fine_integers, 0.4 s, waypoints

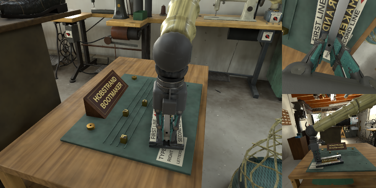R 621 299 66, 0 -5 -100, -99 -13 1, 18. Base. Camera 585 729 432, 22 -84 -50, -97 -25 0
62065,29924,6588,23303,-20480,428,1776,0,0,0

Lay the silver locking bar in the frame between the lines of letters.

61942,29959,6169,23334,-20502,476,19,7,0,-4
